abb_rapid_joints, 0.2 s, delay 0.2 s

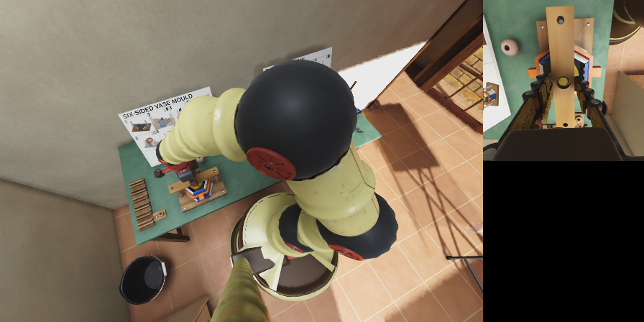R joints -47 -5 37 112 -3 34 131, 329 310 170, 6 1 -100, -99 -16 -6, 37. Torso joints 255. Camera 33 180 903, 40 -11 -91, -26 -97 0
MoveAbsJ [-47.2,-4.8,36.7,111.7,-3.4,33.6,130.7], vmax, fine, tool0;
g_MoveTo 37.4;
Set_torso [255.0];

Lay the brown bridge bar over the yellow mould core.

MoveAbsJ [-47.2,-4.1,37.6,111.6,-3.5,32.1,130.8], vmax, fine, tool0;
g_MoveTo 24.8;
